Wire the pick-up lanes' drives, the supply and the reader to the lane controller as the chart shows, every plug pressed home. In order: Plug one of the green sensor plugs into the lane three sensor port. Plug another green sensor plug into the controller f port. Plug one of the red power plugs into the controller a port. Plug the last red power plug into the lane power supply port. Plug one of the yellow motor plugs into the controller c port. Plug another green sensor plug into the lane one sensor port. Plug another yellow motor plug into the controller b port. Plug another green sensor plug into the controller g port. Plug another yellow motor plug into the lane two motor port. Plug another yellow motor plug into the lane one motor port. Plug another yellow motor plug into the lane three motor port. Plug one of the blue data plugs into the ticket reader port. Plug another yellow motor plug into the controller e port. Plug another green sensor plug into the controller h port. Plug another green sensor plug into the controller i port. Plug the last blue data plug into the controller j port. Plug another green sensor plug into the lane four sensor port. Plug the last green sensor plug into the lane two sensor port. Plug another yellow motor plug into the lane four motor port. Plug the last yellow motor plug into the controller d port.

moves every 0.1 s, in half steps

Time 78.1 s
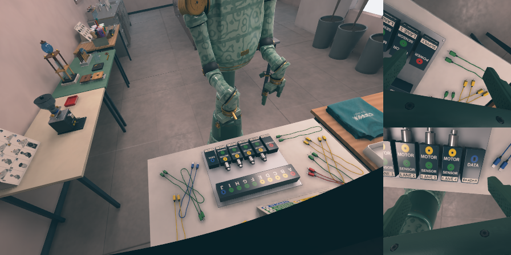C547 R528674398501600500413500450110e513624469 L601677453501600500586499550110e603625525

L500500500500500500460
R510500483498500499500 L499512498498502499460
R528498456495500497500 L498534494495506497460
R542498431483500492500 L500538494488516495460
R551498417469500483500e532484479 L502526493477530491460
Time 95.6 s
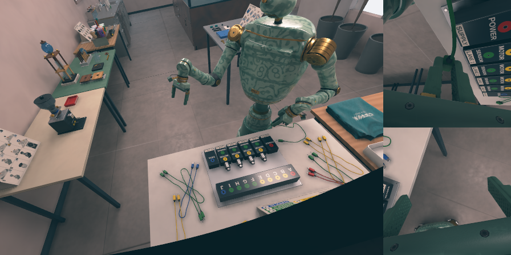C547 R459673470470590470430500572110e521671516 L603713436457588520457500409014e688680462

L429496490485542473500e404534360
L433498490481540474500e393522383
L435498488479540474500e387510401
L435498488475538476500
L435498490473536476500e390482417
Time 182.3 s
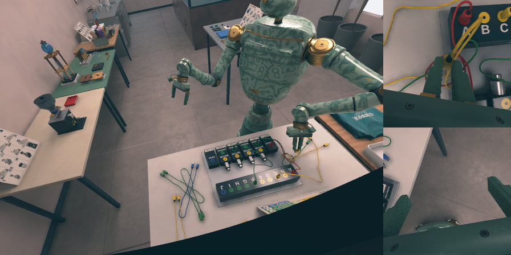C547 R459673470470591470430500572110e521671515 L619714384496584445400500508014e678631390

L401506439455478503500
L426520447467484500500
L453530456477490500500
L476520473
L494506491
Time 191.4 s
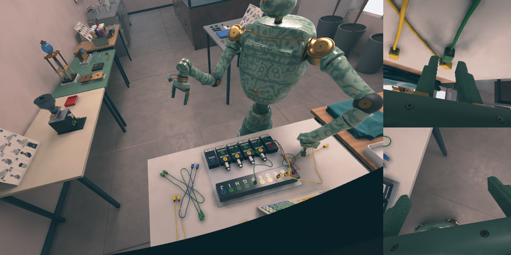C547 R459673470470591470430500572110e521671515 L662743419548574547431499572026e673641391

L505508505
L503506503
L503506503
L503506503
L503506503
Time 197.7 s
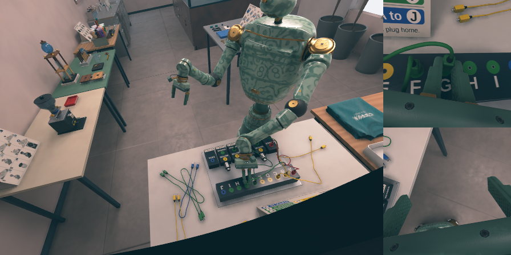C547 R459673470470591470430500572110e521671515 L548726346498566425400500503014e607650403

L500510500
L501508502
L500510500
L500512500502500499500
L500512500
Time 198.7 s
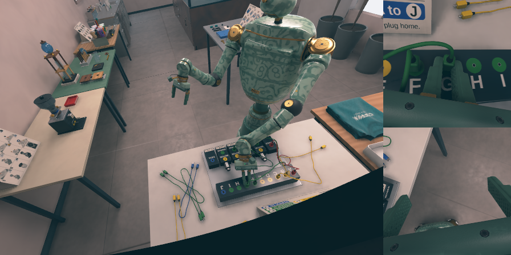C547 R459673470470590470430500572110e521671515 L548730346498566424400500502014e605652407

L500516500
L500518500
L499502498502500499500
hold
hold
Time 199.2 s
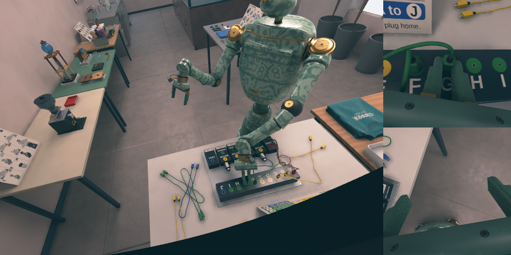C547 R459673469470591470430500572110e521671515 L548729346499566425400501502014e605652407

hold
hold
hold
L499500498
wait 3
L500500500
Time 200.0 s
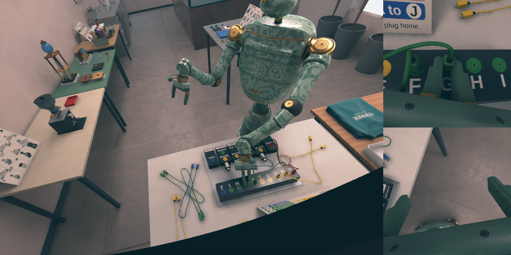C547 R459673470470590470430500572110e521671515 L548729346499566425400501502014e605652407

hold
hold
hold
L500500500500500500514
L500500500500500500512
hold
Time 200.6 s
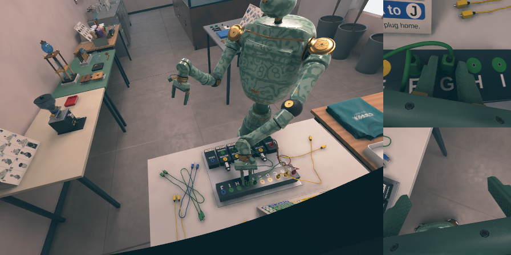C547 R459673470470591470430500572110e521671515 L548730346499566425400501502026e605652407

hold
hold
L500482516
L502456541
L518434547508506500500
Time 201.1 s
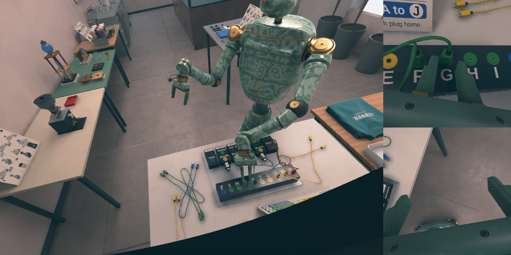C547 R459673470470591470430500572110e521671515 L548724352498567425400500503026e608650403

L542420541518512499500
L567422536524516498500
L589436539530520496500e623436439
L604454543533524493500e627438455
L612472547535524491500
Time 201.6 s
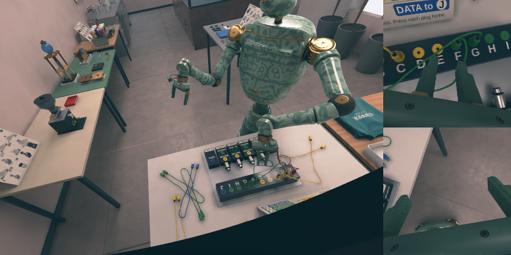C547 R459673470470591470430500572110e521671515 L570707364488583446403500522026e639634385

L614488549537524490500
L617496552538528488500
L615498553540528486500
L616498550539528484500
L614500551538530480500
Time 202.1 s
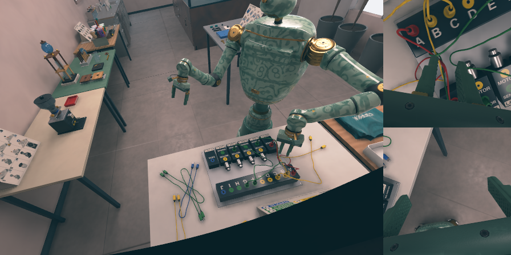C547 R459673470470590470430500572110e521671515 L602706378490598482412500547026e671624386

L617500552538530478500
L617498552537530476500
L619498552537530474500
L619500552534530472500
L619500552532528471500
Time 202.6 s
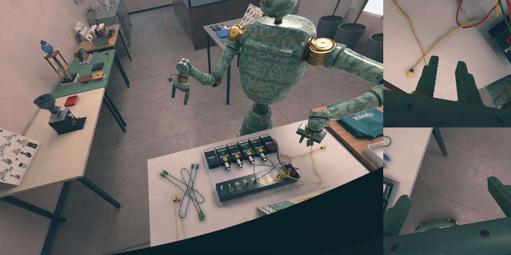C547 R459673470470590470430500572110e521671515 L634706392512598514429499570026e689620394

L617508552529528468500
L614520551527528468500
L607540546525528469500
L598564543523528469500
L582580537519524470500e459534476
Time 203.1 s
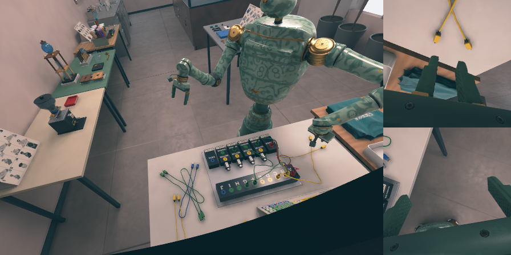C547 R459673470470590470430500572110e521671515 L660715403542587527447499585026e692621397

L570590531515522471500
L554586523510518477500
L538576519506514484500
L521554511504508493500
L507522504501504498500
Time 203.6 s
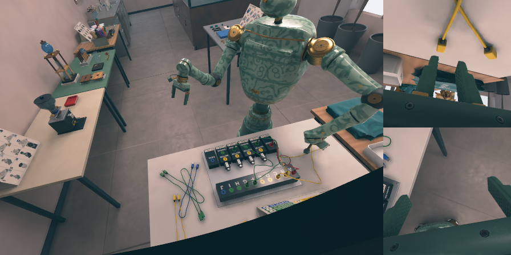C547 R459673470470591470430500572110e521671515 L674737409562574528460499592026e678635392

hold
hold
hold
L515514496498498501500
L530528494496496501500
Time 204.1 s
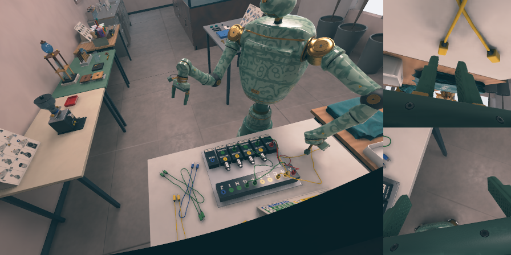C547 R459673470470590470430500572110e521671515 L675738409562574527460499592026e678636392

L531532498
L524532504499498502500
L518528506
L514522507
L509512504
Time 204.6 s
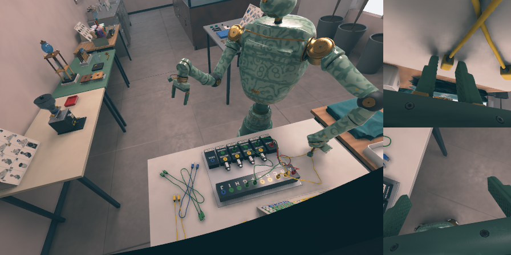C547 R459673470470591470430500572110e521671515 L681747409561575527459500591026e678640393

hold
hold
L500500500500500500474
hold
hold
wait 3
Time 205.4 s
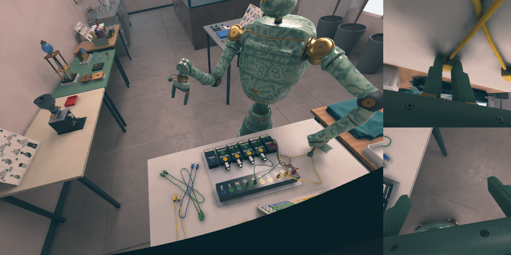C547 R459673470470591470430500572110e521671515 L681747409561575527459500591014e678640393

L496460501500498500500
L490420501500492500500
L476398502499484502500
L460388504499476502500
L443388504497470505500
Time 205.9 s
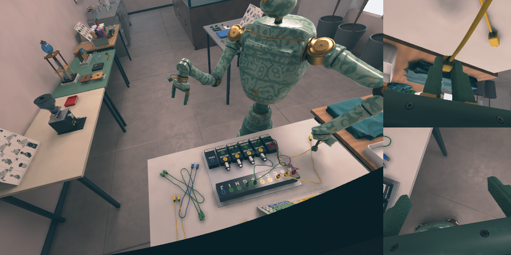C547 R459673470470590470430500572110e521671515 L676726410555577532449500586014e689626395

L429398506494468510500
L413416508491468513500
L397434508488466516500
L384462507482464517500
L374480508476462521500
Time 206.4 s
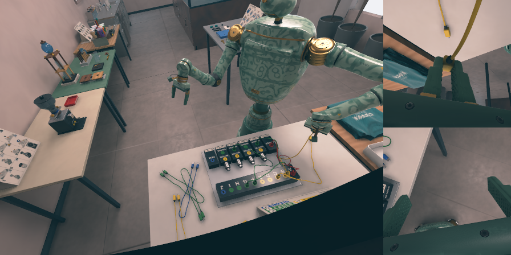C547 R459673470470590470430500572110e521671515 L650706411533587536425501566014e693620397

L378492509473464522500
L378498509467464523500e458508474
L382500508465466524500e447510470
L388498506462468520500
L392498505459468519500
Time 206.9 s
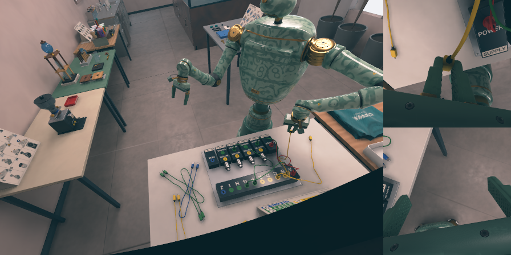C547 R459673470470591470430500572110e521671515 L618705413506599513407501538014e679623389

L394498505457470517500
L398500506456472514500
L398500506453472510500
L398502506453472508500
L400506505452474506500
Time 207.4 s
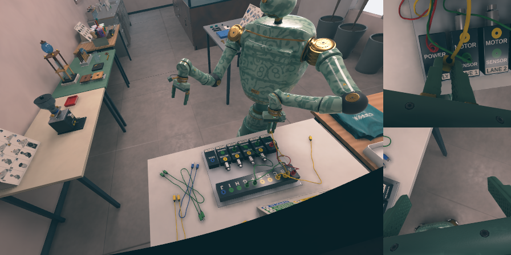C547 R459673469470591470430500572110e521671515 L590706414498596472401501511014e643632384

L400514505450476505500
L402524505451476502500
L408540505452478500500
L420550502454480499500
L443556494465486499500
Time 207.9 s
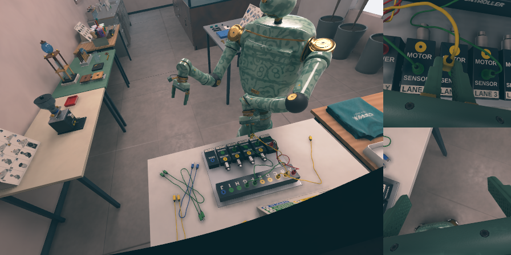C547 R459673470470591470430500572110e521671515 L565715415508574433401500487014e600640403

L469552485479492499500
L489534488490496501500
hold
L502502499
hold
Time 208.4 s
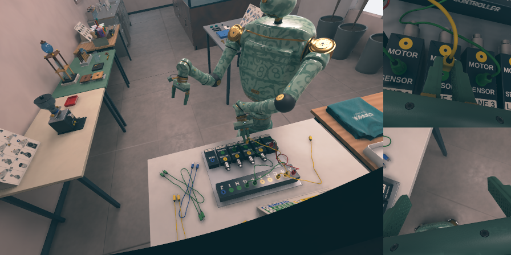C547 R459673470470590470430500572110e521671515 L561722413512567426401499484014e596646410

L501498498
L504486484
L508478469498500499500
L514488457
L517508452
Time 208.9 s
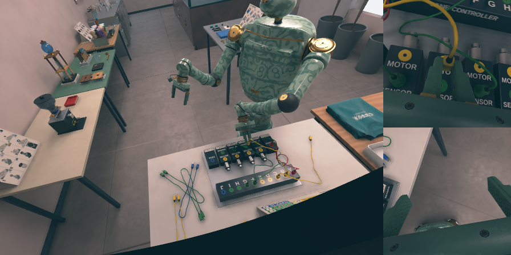C547 R459673470470590470430500572110e521671515 L562719407512566426401499484014e599644406

L510530468499500498500
L505544488
L502542499
L500532500
L497518495
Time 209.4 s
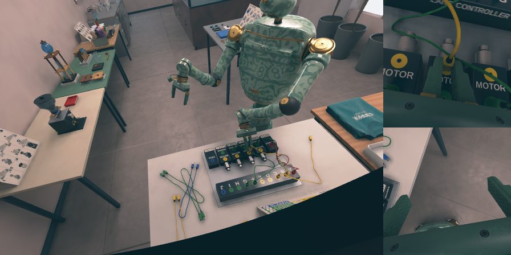C547 R459673470470591470430500572110e521671515 L564729402513565425401501483014e601650408

L493504489500500500500
hold
L498498499
hold
hold
hold
